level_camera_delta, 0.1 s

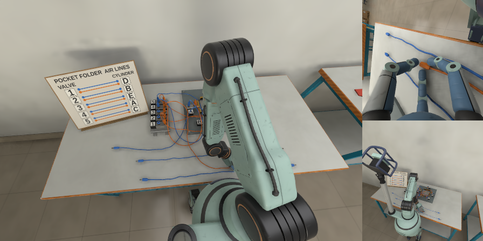R 316 732 169, 73 66 -15, -65 75 13, 22, tips 0 -18 147, 17 9 147, -17 9 147. Base. Head -5 60. Camera 1551, 0 87 50, 100 0 0

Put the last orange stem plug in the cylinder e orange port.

R500503499500500500487t500505500i494497500m507497500 B500500500
